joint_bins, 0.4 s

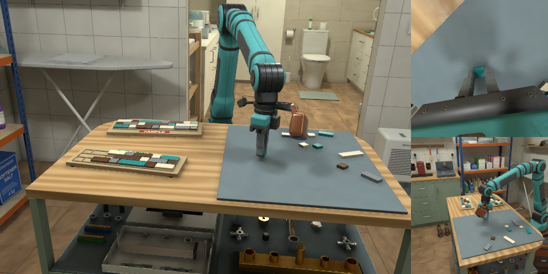R joints 7 14 93 0 73 -54, 785 -91 38, 0 0 -100, -73 69 0, 24. Camera 1756 -537 492, -90 25 -37, 26 97 2

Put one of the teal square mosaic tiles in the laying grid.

151 127 122 128 135 93 0
